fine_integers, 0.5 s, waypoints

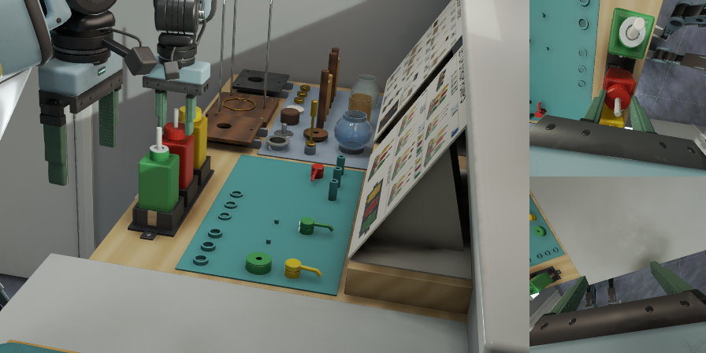R 443 -263 309, 0 -1 -100, 0 -100 1, 110. L 352 237 146, 0 0 -100, -100 -6 0, 40. Base. Camera 887 -1062 717, -24 87 -43, 95 30 6
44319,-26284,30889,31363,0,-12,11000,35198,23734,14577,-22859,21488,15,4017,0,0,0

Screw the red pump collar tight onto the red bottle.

44325,-26339,30846,31367,1,-13,11000,35223,23597,14557,-7133,30559,-7,3076,-7,5,0
